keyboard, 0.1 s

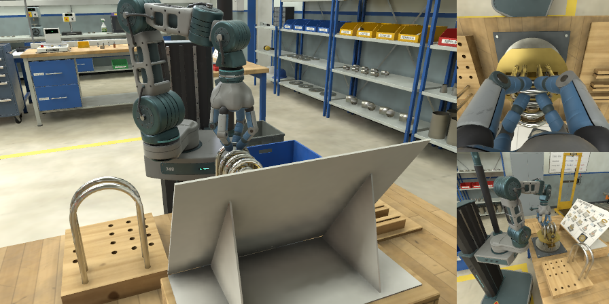R 5 329 878, 0 100 0, 90 0 -43, 16, tips 0 -15 157, 16 0 156, 0 20 157, -20 0 156. Base. Camera 561, -1 37 93, 100 2 0

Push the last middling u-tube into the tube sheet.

> a1 f2 s1 x15
